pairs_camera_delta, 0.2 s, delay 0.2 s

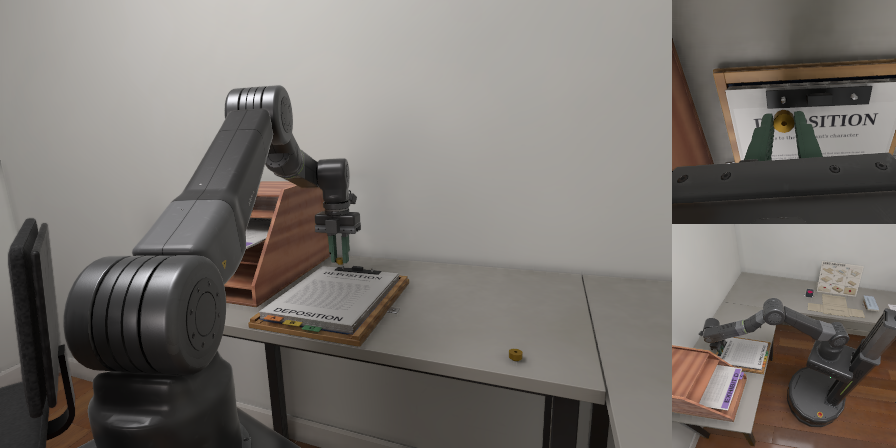R 10 90 1170, 6 97 23, 92 3 -39, 22. Base. Camera 1209, -6 -97 -23

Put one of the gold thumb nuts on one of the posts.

position x=+7 y=+7 z=+15 grip=-5
